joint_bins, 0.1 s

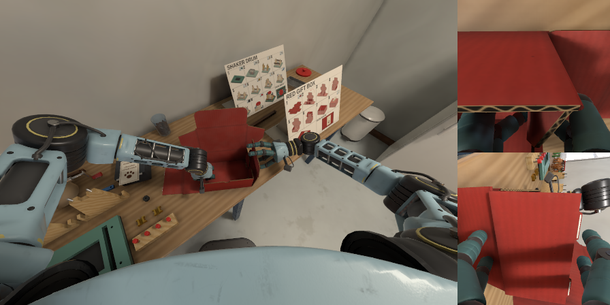R joints 33 53 -59 82 142 -63 -105, 437 -135 125, -4 96 -28, 0 28 96, 112, tips 19 -63 131, 19 66 131, -19 64 131, -19 -62 131. L joints 85 22 -125 102 58 -56 6, 430 77 21, 25 1 -97, -2 100 1, 0, tips 18 5 129, 19 -9 128, -19 -6 128, -19 9 130. Torso joints 813. Base. Head -5 56. Camera 119 -7 651, 56 -5 -83, -9 -100 0

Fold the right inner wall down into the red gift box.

120 120 139 116 132 115 121 218 128 134 129 128 123 130 128 122 130 128 138 130 128 128 128 128 128 128 128 0 128 128 128 128 128 128 128 128 128 128 128 128 128 128 128 128 128 128
